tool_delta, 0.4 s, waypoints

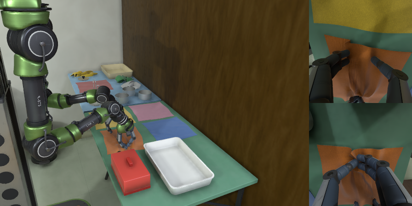R -133 707 1051, -1 100 0, -92 -1 -40, 0, tips 0 -12 144, 12 0 145, -12 -1 145. L -204 702 1211, -2 100 -1, 91 3 40, 50, tips 0 33 145, 12 -33 146, -12 -33 146. Base. Camera 1523, 1 40 92, 100 -3 0

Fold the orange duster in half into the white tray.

R500501503499500500501t500517492i500488494m500486493 L500500501500500500499t500500500i500500500m500501500 B500500500
